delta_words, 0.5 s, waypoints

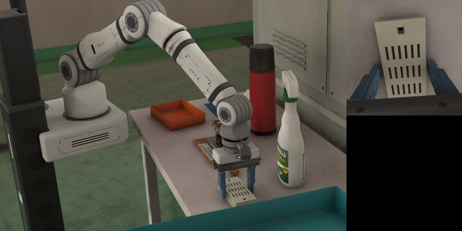R 112 732 1342, -1 100 0, -96 -1 -26, 65. Camera 1553, -3 36 93, 100 8 0

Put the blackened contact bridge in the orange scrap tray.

R left 1 up 69 away 49
